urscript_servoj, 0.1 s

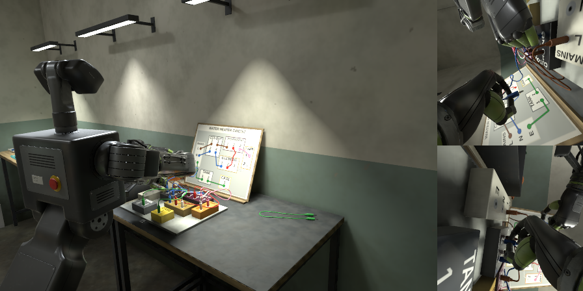R joints 74 -1 -104 87 11 -94 48, 535 36 63, 50 -62 -61, 82 56 10, 0, tips 17 35 106, 18 56 109, 6 45 63, -10 43 56, -22 42 51. L joints 64 27 -56 57 127 -58 -143, 659 70 162, 71 -56 -44, 57 81 -11, 0, tips 17 -35 106, 19 -56 108, 7 -45 63, -10 -43 56, -22 -42 51. Torso joints 398. Base. Camera -542 -820 564, 86 46 -21, 46 -89 -4
servoj([1.2877, -0.0177, -1.8232, 1.5103, 0.1951, -1.6391, 0.8344]) # right
rq_move(254) # right
set_thumb([0.017, 0.035, 0.106]) # right
set_index([0.018, 0.056, 0.109]) # right
set_middle([0.006, 0.045, 0.063]) # right
set_ring([-0.010, 0.043, 0.056]) # right
set_little([-0.022, 0.042, 0.051]) # right
servoj([1.1222, 0.4751, -0.9767, 0.9862, 2.2189, -1.0204, -2.4946]) # left
rq_move(254) # left
set_thumb([0.017, -0.035, 0.106]) # left
set_index([0.019, -0.056, 0.108]) # left
set_middle([0.007, -0.045, 0.063]) # left
set_ring([-0.010, -0.043, 0.056]) # left
set_little([-0.022, -0.042, 0.051]) # left
set_torso([0.398])
set_base([0.000, 0.000, 0.0000])

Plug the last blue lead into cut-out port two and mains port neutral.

servoj([1.2786, -0.0193, -1.8297, 1.5077, 0.1896, -1.6392, 0.8401]) # right
rq_move(255) # right
set_thumb([0.022, 0.062, 0.087]) # right
set_index([0.025, 0.031, 0.087]) # right
set_ring([-0.010, 0.044, 0.056]) # right
set_little([-0.021, 0.042, 0.051]) # right
servoj([1.1227, 0.4742, -0.9766, 0.9844, 2.2192, -1.0213, -2.4950]) # left
set_thumb([0.018, -0.044, 0.102]) # left
set_index([0.020, -0.047, 0.102]) # left
set_middle([0.007, -0.044, 0.063]) # left
set_ring([-0.011, -0.043, 0.056]) # left
set_little([-0.021, -0.041, 0.051]) # left
set_base([0.000, 0.000, 0.0002])
